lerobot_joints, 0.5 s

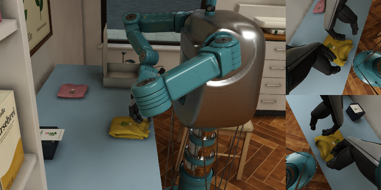R joints 89 24 -113 131 52 -67 94, 272 -32 95, -39 -3 -92, 84 41 -37, 29, tips 15 25 124, 21 69 125, 4 69 125. L joints 80 38 -103 132 54 -70 69, 283 81 95, -38 10 -92, -76 53 38, 29, tips 15 -25 124, 21 -69 125, 4 -69 125. Torso joints 357. Base. Camera 372 1104 710, -7 -90 -44, -100 5 5
{"right_j1.pos": 89.3, "right_j2.pos": 24.3, "right_j3.pos": -113.3, "right_j4.pos": 130.8, "right_j5.pos": 52.3, "right_j6.pos": -67.1, "right_j7.pos": 94.1, "right_grip.pos": 30, "right_thumb_x.pos": 14.7, "right_thumb_y.pos": 24.9, "right_thumb_z.pos": 124.4, "right_index_x.pos": 21.1, "right_index_y.pos": 68.9, "right_index_z.pos": 125.1, "right_middle_x.pos": 4.1, "right_middle_y.pos": 68.8, "right_middle_z.pos": 125.2, "left_j1.pos": 79.8, "left_j2.pos": 37.9, "left_j3.pos": -103.3, "left_j4.pos": 132.2, "left_j5.pos": 54.3, "left_j6.pos": -69.6, "left_j7.pos": 69.0, "left_grip.pos": 30, "left_thumb_x.pos": 14.9, "left_thumb_y.pos": -25.0, "left_thumb_z.pos": 124.2, "left_index_x.pos": 20.9, "left_index_y.pos": -68.8, "left_index_z.pos": 125.3, "left_middle_x.pos": 4.1, "left_middle_y.pos": -69.3, "left_middle_z.pos": 125.0, "t1.pos": 356.8, "forward.pos": 0.0, "left.pos": 0.0, "turn_left.pos": 0.0}

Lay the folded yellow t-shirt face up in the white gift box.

{"right_j1.pos": 91.0, "right_j2.pos": 25.7, "right_j3.pos": -112.1, "right_j4.pos": 130.8, "right_j5.pos": 53.3, "right_j6.pos": -66.8, "right_j7.pos": 92.6, "right_grip.pos": 33, "right_thumb_x.pos": 14.8, "right_thumb_y.pos": 24.4, "right_thumb_z.pos": 124.4, "right_index_x.pos": 21.1, "right_index_y.pos": 69.8, "right_index_z.pos": 125.1, "right_middle_x.pos": 4.1, "right_middle_y.pos": 69.8, "right_middle_z.pos": 125.2, "left_j1.pos": 81.1, "left_j2.pos": 38.9, "left_j3.pos": -101.7, "left_j4.pos": 131.9, "left_j5.pos": 55.3, "left_j6.pos": -68.9, "left_j7.pos": 67.8, "left_grip.pos": 33, "left_thumb_x.pos": 15.6, "left_thumb_y.pos": -23.6, "left_thumb_z.pos": 124.2, "left_index_x.pos": 20.9, "left_index_y.pos": -69.7, "left_index_z.pos": 125.3, "left_middle_x.pos": 4.2, "left_middle_y.pos": -70.1, "left_middle_z.pos": 125.0, "t1.pos": 356.8, "forward.pos": 0.0, "left.pos": 0.0, "turn_left.pos": 0.0}
